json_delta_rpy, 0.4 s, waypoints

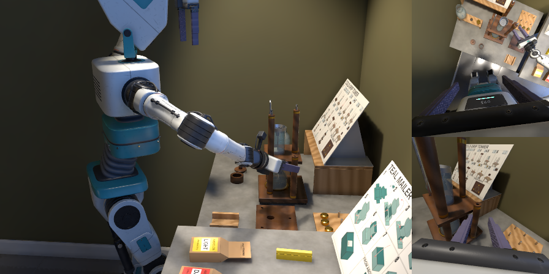R 559 -345 901, 87 25 -42, 27 -96 0, 46. L 302 4 1351, 0 0 -100, 0 -100 0, 128. Base. Camera -253 -1577 1555, 34 88 -34, 93 -37 -3

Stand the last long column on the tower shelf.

{"right": {"position": {"x": 2.4, "y": 13.6, "z": 40.8}, "rotation": {"roll": 0.0, "pitch": 0.0, "yaw": -0.1}}, "left": {"position": {"x": 0.2, "y": -0.1, "z": -0.1}}, "base": {"forward": 0.2, "left": 0.0, "turn_left": 0.0}}
